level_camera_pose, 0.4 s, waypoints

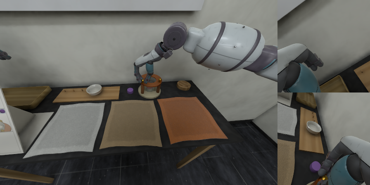R 25 297 436, -1 100 0, -91 -1 41, 9, tips 21 43 153, 30 73 155, 5 71 155. L -597 154 346, 0 100 0, 9 0 -100, 119, tips 21 13 152, 30 -130 154, 6 -130 154. Base. Head -5 42. Camera 414, 0 67 74, 100 0 0
R506574359499600500409499541009t500500500i500500500m500500500 L351539337500600500509500400119t500500500i500500500m500500500 B500500500 E500500

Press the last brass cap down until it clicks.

R506573359499600500409499541000t501516495i500488496m501491497
